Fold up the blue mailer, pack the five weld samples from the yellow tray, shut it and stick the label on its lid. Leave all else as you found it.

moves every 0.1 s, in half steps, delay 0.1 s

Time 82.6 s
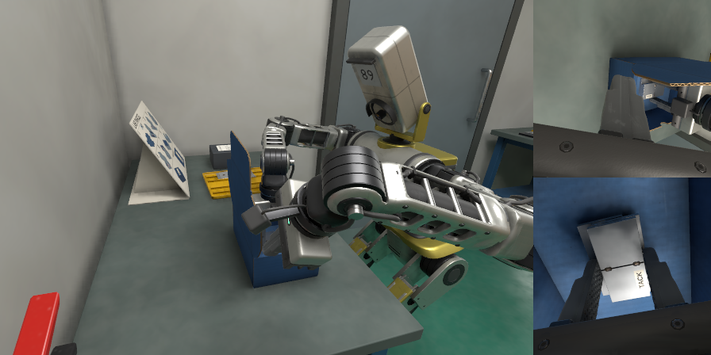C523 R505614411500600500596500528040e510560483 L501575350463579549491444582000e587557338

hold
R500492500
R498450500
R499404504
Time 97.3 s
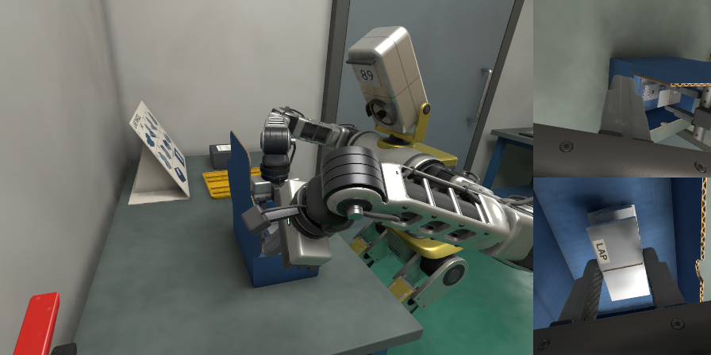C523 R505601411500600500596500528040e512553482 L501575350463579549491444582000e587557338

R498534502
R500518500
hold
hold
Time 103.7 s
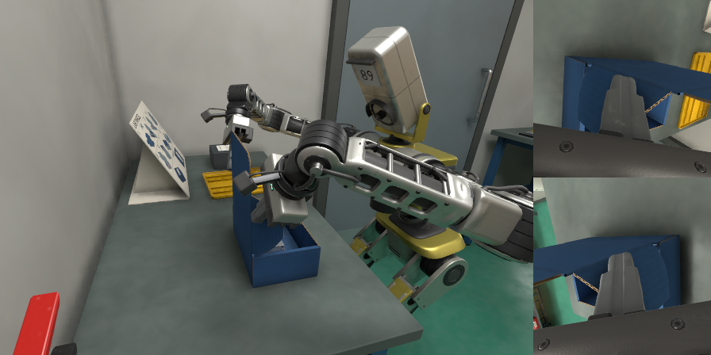C523 R477573431493578438468557576000e505560528 L495573372460578548486443581000e584555340

R522502481497500506500 L507502527499500506500
R542506499494500515500e508494533 L535506524496500515500
R560514509492500519500e512498549 L555514523497500521500
R564522510493498521500 L559524523497502523500
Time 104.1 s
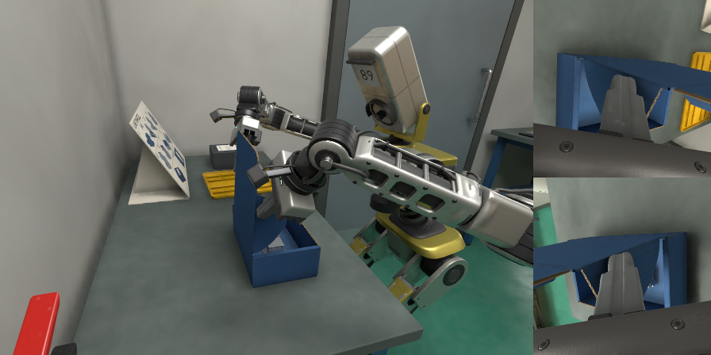C523 R483574430486576437465556575000e505558529 L499573376454576546489444582000e588556338

R560532509493498521500 L555532523495502521500
R555540507495498521500 L549540522495502521500
R549548506495498521500 L545546521495504521500
R543554505495498521500 L538554517495504521500
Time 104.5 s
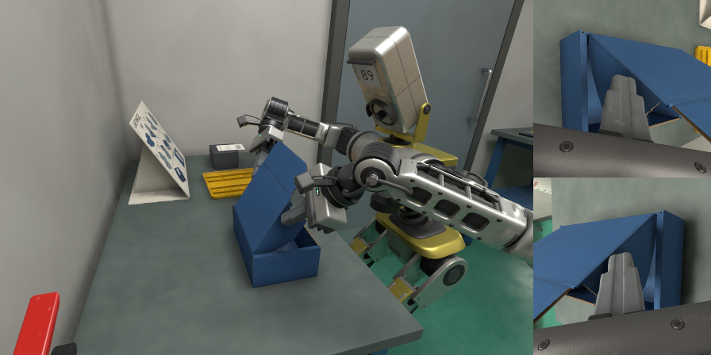C523 R494580433473570433455552573000e508560539 L510580379441569542499447585000e605563333

R535560504494498519500 L530558516495502521500
R529564502494498519500 L524562513497502521500
R520552499494496515500 L516550512498502516500
R512528497 L507526509
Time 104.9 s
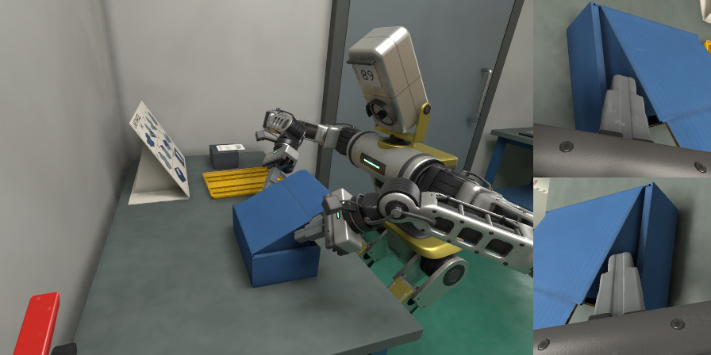C523 R501591435463561430447548570000e509565544 L517591381431561539507452587000e619571333

R506510497500498500500 L501508508
hold
hold
R496500519 L504498483500502498500
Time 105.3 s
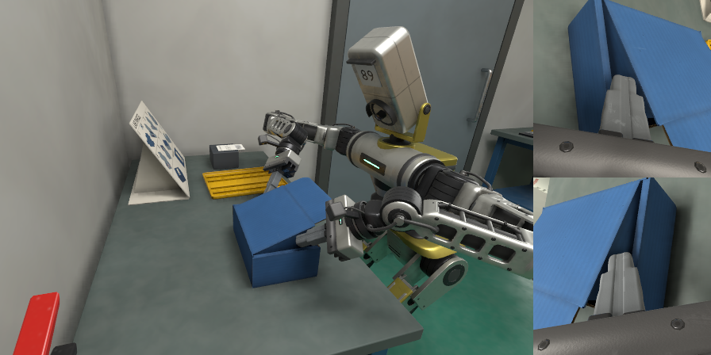C523 R501593435462560430446547570000e509567544 L517593381430560539508452588000e622572334

R483492538501498494500 L507486463501502496500
R449482529508500487500 L498450468499500494500
R418476504514500480500 L486416488495498491500
R408482487521500471500 L482406498487494479500e429444497
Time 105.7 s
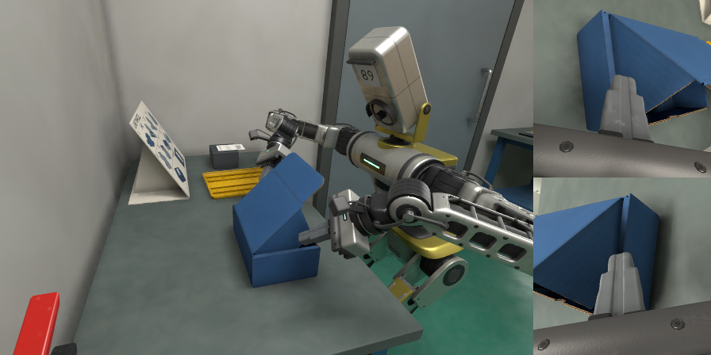C523 R494590440467565432449548571000e512567549 L518585376432562539507453588000e622572334

R413492483527502462526 L486408500480492470500e412426505
R426508475529502460500 L488416503478490469500e409416517
R438524470527500460500 L492426513480490468500
R447530464524500465533 L493430523480490470500
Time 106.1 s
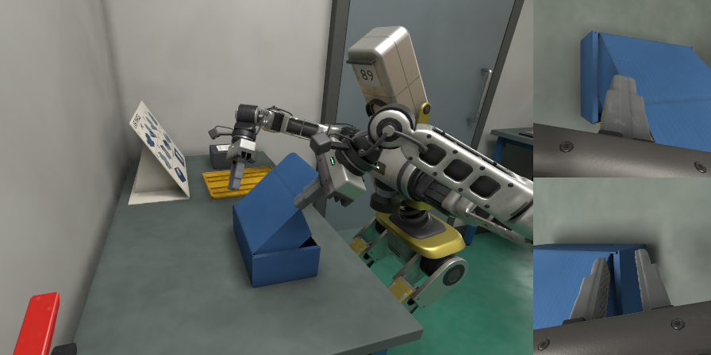C523 R476590435487584447462545581026e506562534 L515566377446580525492465593000e605558335

R464532454522502469500 L492442535480492472500
R477534446521502471500 L491452543480492472500
R494534434517502478531 L489466556478490471500
R514532420 L483488577476490467500e420430587
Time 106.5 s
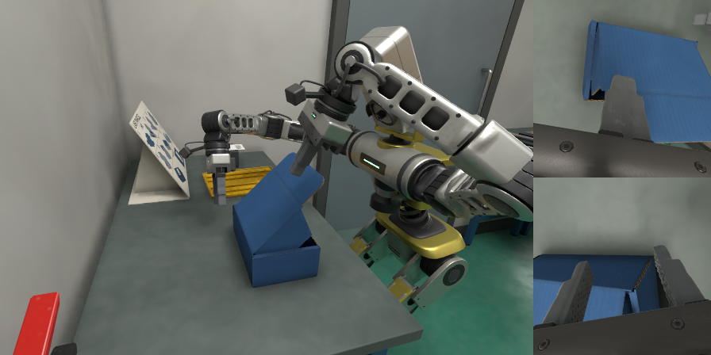C523 R470597424509592462472539588074e503562508 L513554385464593510480482596000e588541344

R526528418 L482504583480492468500e424444588
R524522434 L484508568487494479500
R515514456 L489508544493496491500
R506506481 L494504519
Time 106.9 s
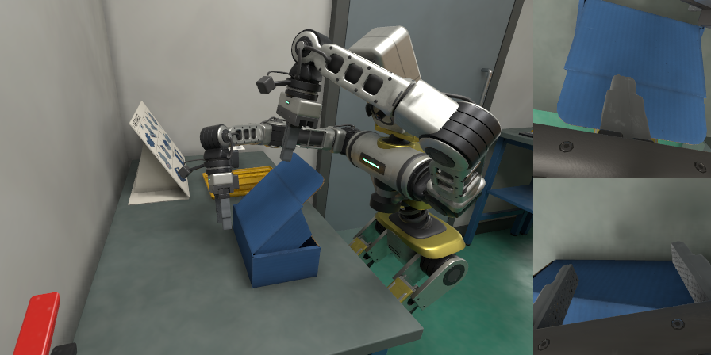C523 R475602409511593464473537589090e506563490 L509554400483598496472499596000e572529361

R501500496
L500500500
hold
L521516507502502498500
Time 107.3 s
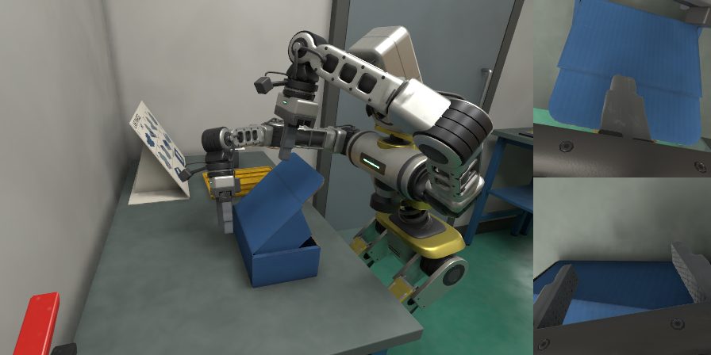C523 R475603407510593464474537589090e507564488 L509554402483598495472500596000e570528363

L563550520501502494500
R506504499 L588576525503502492500e533520456
R520512496 L583584522503502490500e529522460
R528518495 L567586516502500488500e516526468
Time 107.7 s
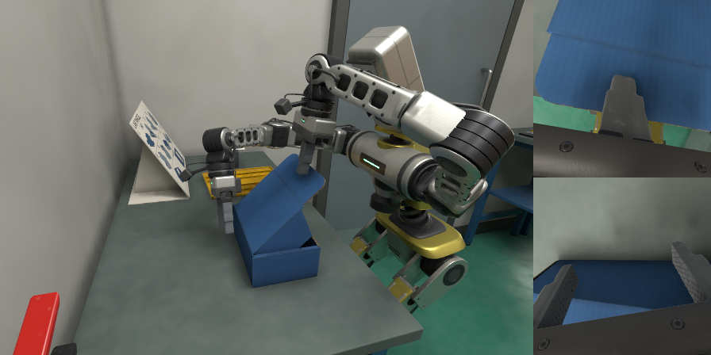C523 R476603407510593464474537589090e507564488 L522566406487599497473500596000e575531357

R528516495 L552592514504500485500e505530473
R520510496 L542598511504500485500
L535602508504500487500
L529594508503500490500
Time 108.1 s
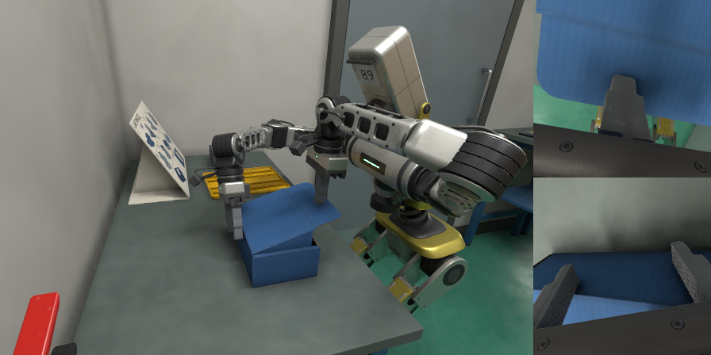C523 R481606406510593464474537589090e506565491 L532584409495600499473500596000e576537351

L527574507
L517556504
L502544500e496512497
L496542499e492510499
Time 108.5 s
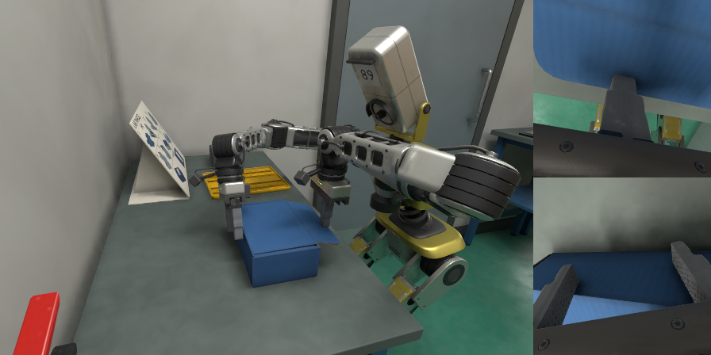C523 R481606406510593464474537589090e506565491 L537601410499600500473500596000e575544348

L496542499e492514497
L498542500
L500540500
L500530500
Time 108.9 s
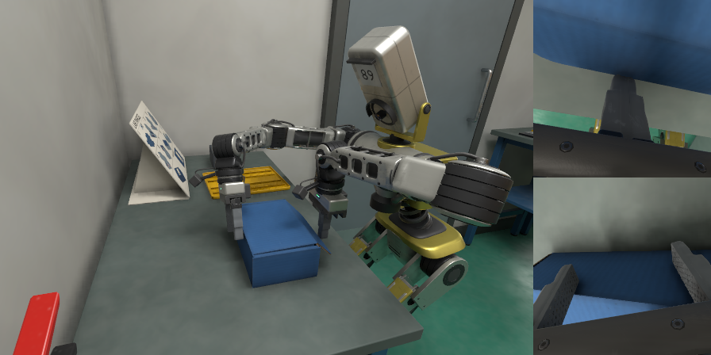C523 R481606406510593464474537589090e506565491 L537609410500600500473500596000e573546348

hold
L496492499
L494468499
L490450497
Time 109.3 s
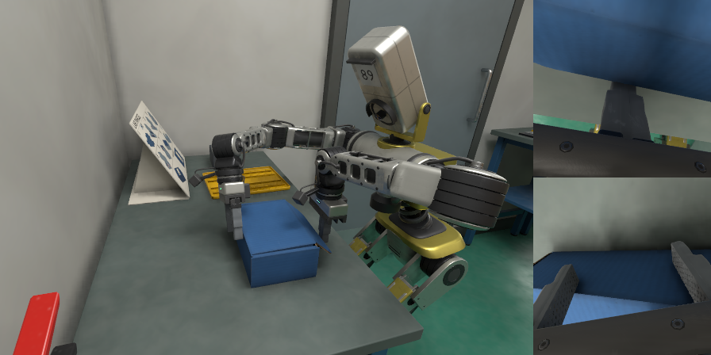C523 R481606406510593464474537589090e506565491 L537611410501600500473500596000e572548348

L479442495
L467442492
L454448490
L448460488e492484515
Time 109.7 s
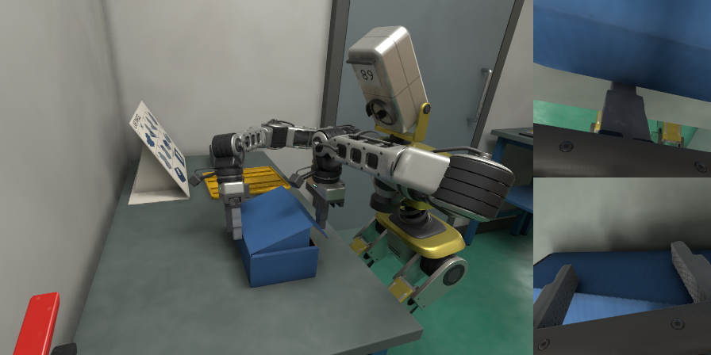C523 R481606406510593464474537589090e506565491 L533600409501600500473500596000e573545349

L446474487
L456490489
L475510493
L490516497
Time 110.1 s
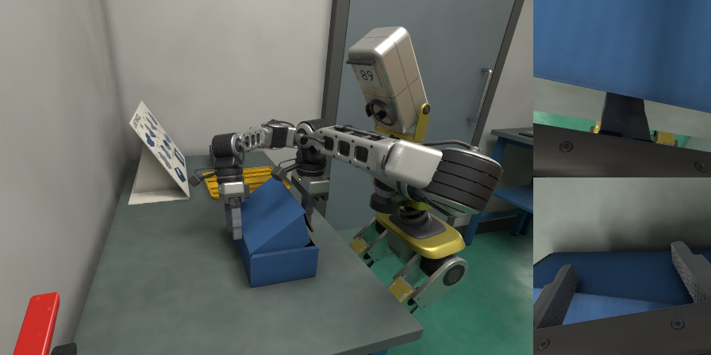C523 R481606406510593464474537589090e506565491 L524596406500600500473500596000e571543351

hold
hold
R489460505502498500493
R478420515504498499460
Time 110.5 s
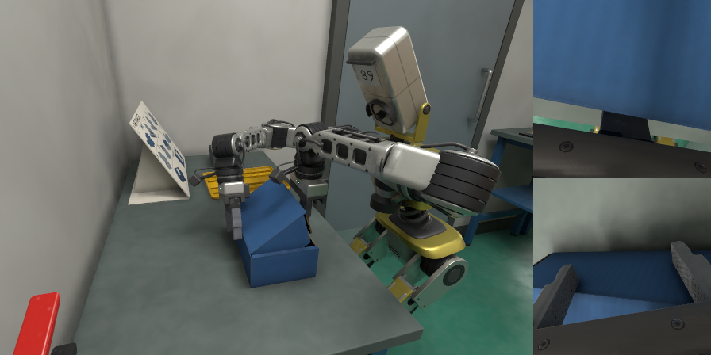C523 R481606406510593464474537589090e506565491 L523598406500600500473500596000e570544351

R484404530510500503462
R502414544517500504460
R527430555519502504464
R550452562519502504485
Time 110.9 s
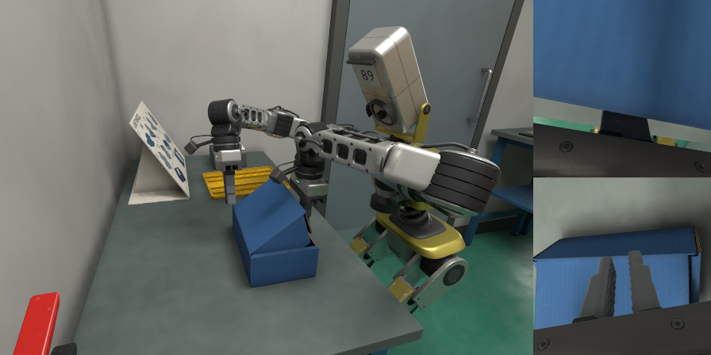C523 R479586414508596472473529592008e509555488 L523598406500600500473500596000e570544351

R570480562517500504500e495466569
R577504553512500502500
R550528532508502501500
R517544510
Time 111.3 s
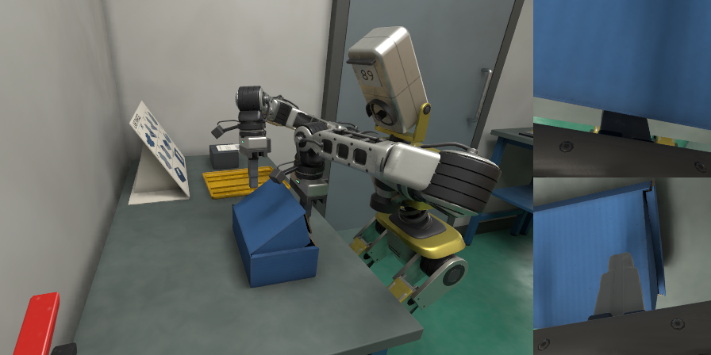C523 R493582426504598483473518595000e508548502 L523598406500600500473500596000e570544351

R502550500
R500548498
R502538500 L498496498
R506526501 L502488498
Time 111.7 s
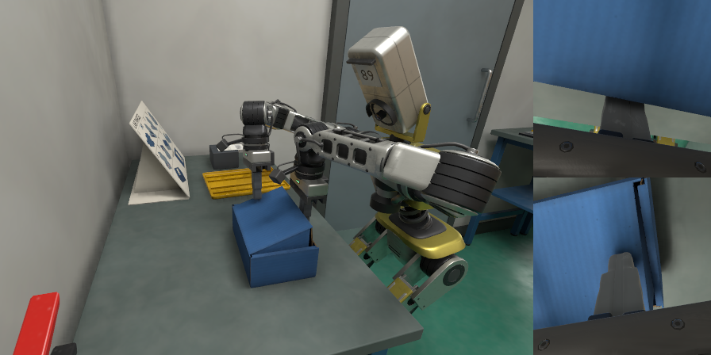C523 R494591427504599484474517595000e506551505 L524598406500600500473500596000e570544351

R512524502 L522476495
R517524504 L543466487500502500500
R512524502 L548464462500514500500
R508522501 L538466437500524500500
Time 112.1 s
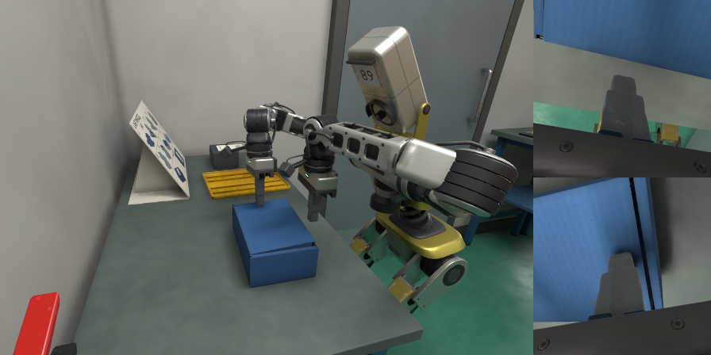C523 R497596427504599483474517595000e505553507 L530592404500600500475500597000e574543349

R504514501 L514474422500530500500e554516465
R504506501 L489484417500532500500
R504492499 L469492415500530498500
R504480499 L459496416500530498500
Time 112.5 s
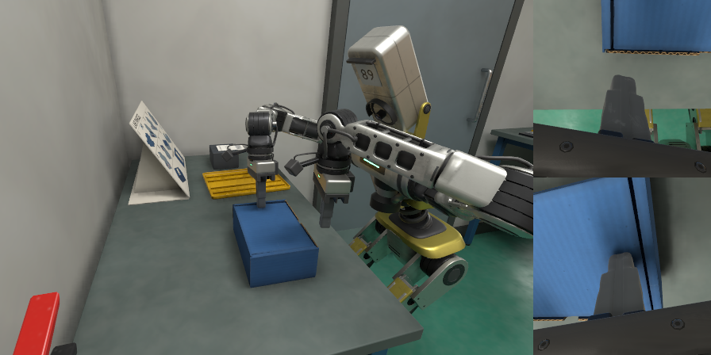C523 R497598427504598483474517595000e505554508 L531587387499600500497499600000e585546342

R502480500 L455496419498530500500
L456496421498530500500
L462498436498524500500
L474500455498518500500
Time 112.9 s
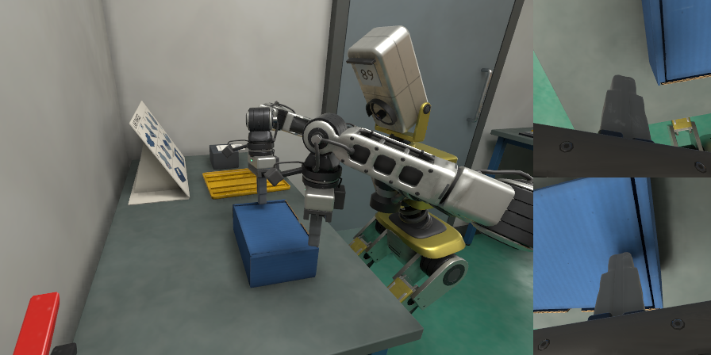C523 R498595427505599484474517595000e505553507 L522587369500600501520499598000e586551340

L485498476
hold
hold
hold
R493462523
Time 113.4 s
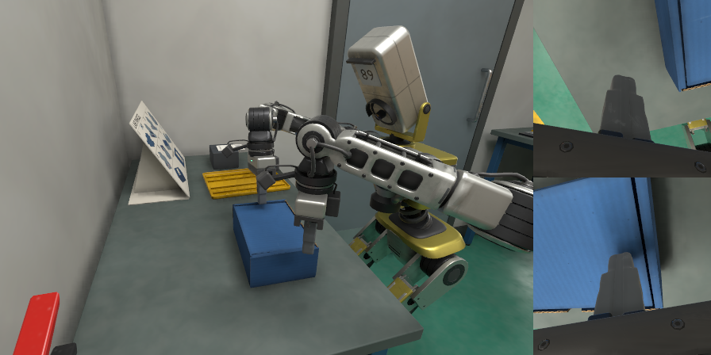C523 R498595427505599483474517595000e505553507 L520586365500600500525500597000e584551341

R484428548
R478440579
R473472604498502500500
R468488615492512503500
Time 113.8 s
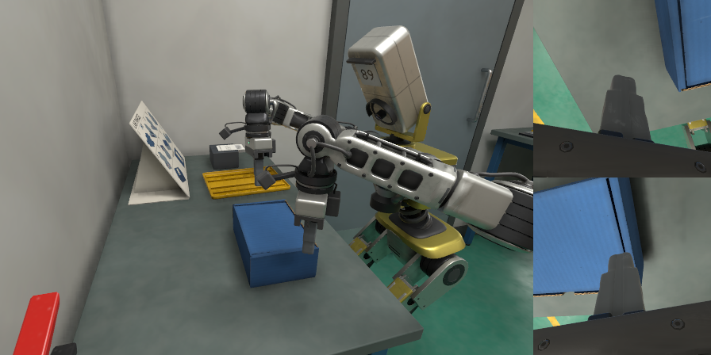C523 R495584437504598483474517595000e506549515 L520586365500600500525500597000e584551341

R470490615485526508510e526512626
R472492612479536511508e541518634
R474492614477542511517e553528628
R476492614475546511500e566536623 Le504494501
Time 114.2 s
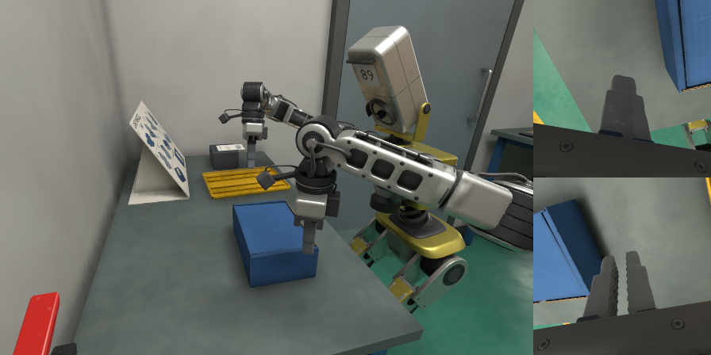C523 R488582462495596473489527596006e511553542 L520586365500600500525500597000e584551341

R476492614475546513522e577538613
R477492618475544513500
R479492618475544513511
R487498619473546511500
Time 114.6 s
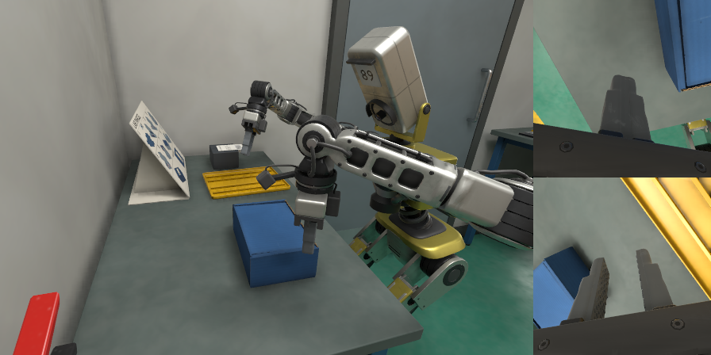C523 R482580488475588460518545587028e527561568 L520586365500600500525500597000e585550341

R493504620473546511511
R501508621475544513500
R507512620475544513500
R511514620475546513500e624552525
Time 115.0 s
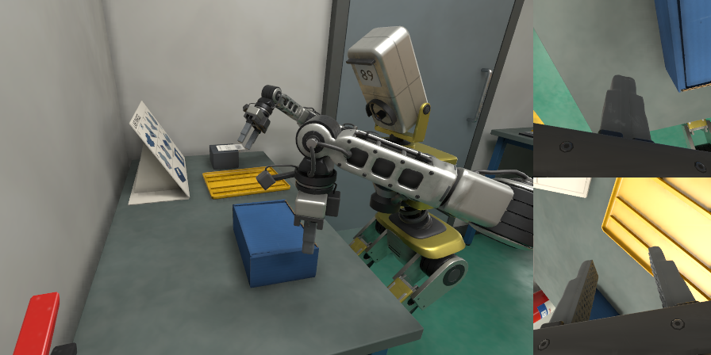C523 R480580514452576455539564566050e551573584 L520586365500600500525500597000e585551341

R511516620475546513500
R509522620473544513500
R505528620475544511500e604544491
R499534619479538511500e577542484
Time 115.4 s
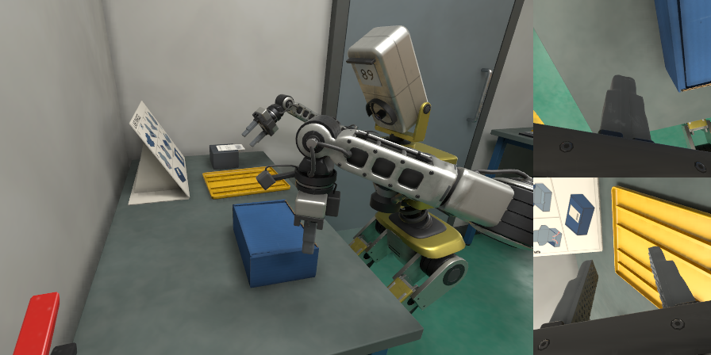C523 R482584540431561462550579536050e579584587 L520586365500600500525500597000e585550341

R494540612485528508500 L500500500
R493538590492516503500
R496530561498506500500
R498516532
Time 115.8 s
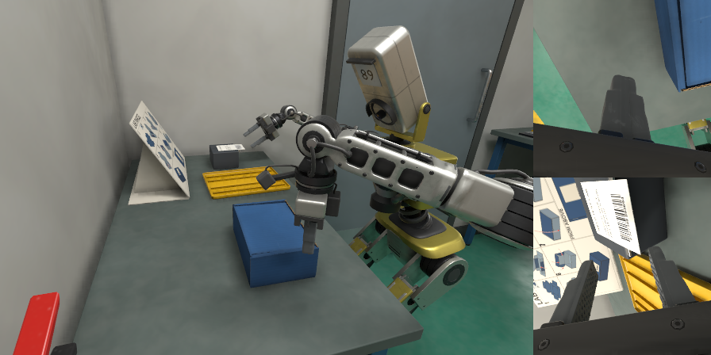C523 R481592564420553471551585515050e591590584 L520586365500600500525500597000e585550341

hold
hold
hold
R479506497
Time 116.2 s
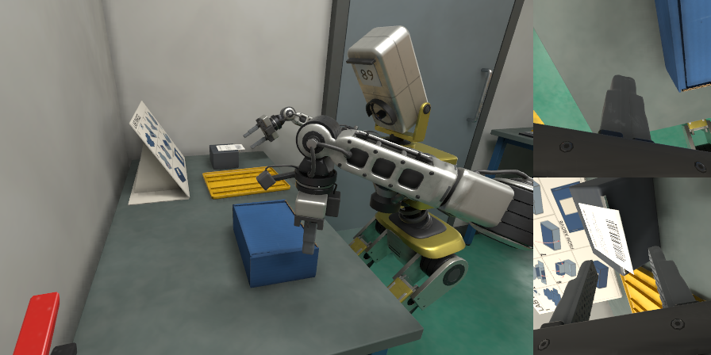C523 R481594568420553471551585515050e592591584 L520586365500600500525500597000e585550341

R461510495500502500500
R461508495e471494508
R473504495
R487500496
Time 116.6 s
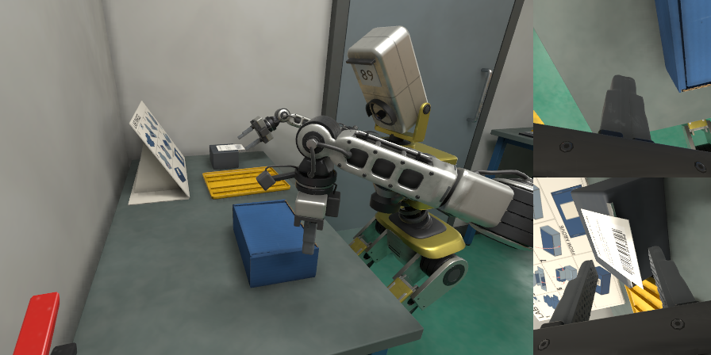C523 R474596567420553472551585515050e587589586 L520587365500600500525500597000e585550341

R496500499
R500500500
R500500500500500500460
R500500500500500500460
R500500500500500500462
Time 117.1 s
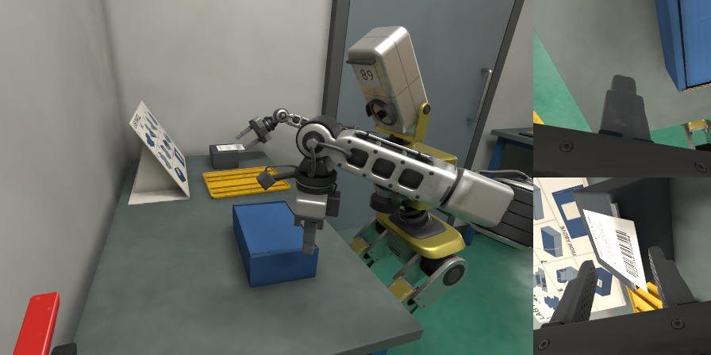C523 R473596566420553472551585514050e585589586 L520586365500600500525500597000e585550341

hold
R502500500
R500486500
R498464498
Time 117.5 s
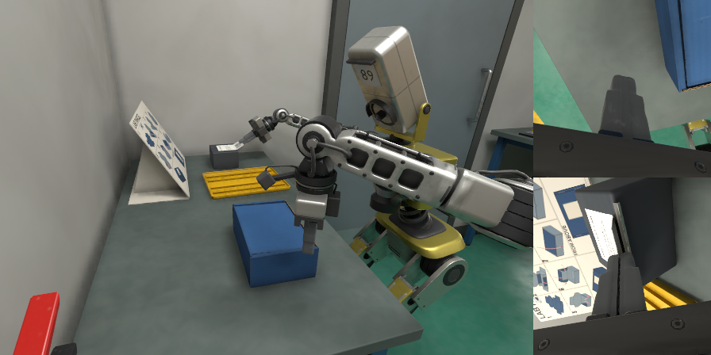C523 R473595566420552472550585515000e585589586 L520586365500600500525500597000e585550341

R493432495
R489416489e454484506
R491442491e468488504
Re490496501
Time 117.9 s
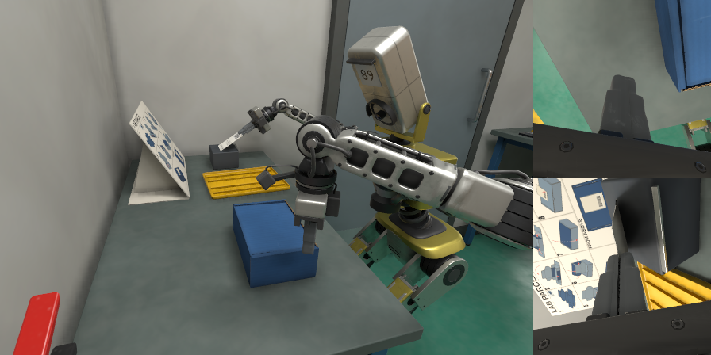C523 R471582565420553472551585515000e579586587 L520586365500600500525500597000e585550341

hold
hold
R506484451
R508472404
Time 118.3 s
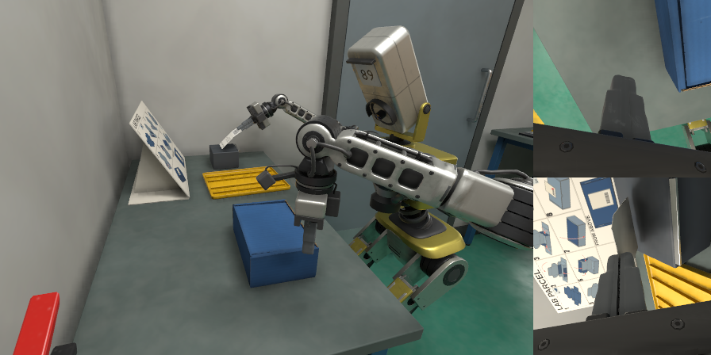C523 R471580565420553472551585514000e578585587 L520586365500600500525500597000e585550341

R495476384
R479488384
R469496383
R467500383
